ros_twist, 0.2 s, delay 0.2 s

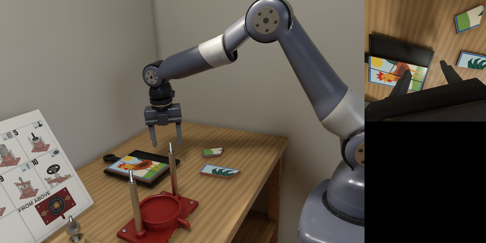R 595 85 98, 1 -5 -100, -81 -58 2, 69. Base. Camera 56 717 476, 56 -75 -35, -82 -57 -8

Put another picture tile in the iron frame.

twist: {linear: {x: -0.098, y: -0.152, z: -0.014}, angular: {x: 0.06, y: -0.07, z: -1.68}}
gripper: {position: 0.069}
cmd_vel: {linear: {x: 0.000, y: 0.000}, angular: {z: 0.00}}
